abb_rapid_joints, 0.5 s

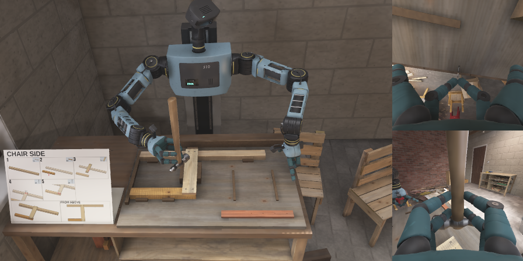R joints 58 39 -53 83 129 -22 25, 674 -74 240, 60 80 1, 80 -60 2, 16, tips 19 -16 130, 19 16 131, -19 17 131, -19 -17 130. L joints 87 57 -93 77 -94 86 -151, 538 394 43, -1 8 -100, -99 -15 0, 112, tips 19 92 115, 19 -92 115, -19 -7 130, -19 8 130. Torso joints 616. Base. Camera 1608 74 1083, -79 -6 -61, -3 100 -6
T_ROB_R: MoveAbsJ [57.7,39.4,-53.3,82.6,129.1,-22.2,25.3], vmax, fine, tool0;
T_ROB_R: g_MoveTo 16.0;
T_ROB_R: Set_thumb [18.7,-16.1,130.1];
T_ROB_R: Set_index [18.6,16.1,130.6];
T_ROB_R: Set_middle [-18.6,16.8,130.5];
T_ROB_R: Set_ring [-18.6,-17.2,130.3];
T_ROB_L: MoveAbsJ [87.4,57.2,-93.4,76.8,-94.2,86.1,-151.4], vmax, fine, tool0;
T_ROB_L: g_MoveTo 111.7;
T_ROB_L: Set_thumb [18.8,91.7,115.2];
T_ROB_L: Set_index [18.6,-92.2,114.9];
T_ROB_L: Set_middle [-18.6,-7.0,130.2];
T_ROB_L: Set_ring [-18.6,7.6,130.5];
Set_torso [616.4];
Set_base [0.0,0.0,0.0];

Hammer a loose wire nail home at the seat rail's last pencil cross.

T_ROB_R: MoveAbsJ [57.8,39.5,-53.3,82.8,129.1,-22.1,25.4], vmax, fine, tool0;
T_ROB_R: g_MoveTo 1.4;
T_ROB_R: Set_thumb [18.9,7.8,118.1];
T_ROB_R: Set_index [17.6,-21.0,106.6];
T_ROB_R: Set_middle [-19.6,-20.1,106.6];
T_ROB_R: Set_ring [-19.6,19.9,107.3];
T_ROB_L: MoveAbsJ [86.8,57.9,-93.6,77.8,-94.7,85.0,-157.5], vmax, fine, tool0;
T_ROB_L: Set_thumb [18.8,91.8,115.1];
T_ROB_L: Set_index [18.6,-91.5,115.4];
T_ROB_L: Set_middle [-18.6,-6.2,130.0];
T_ROB_L: Set_ring [-18.6,6.4,130.1];
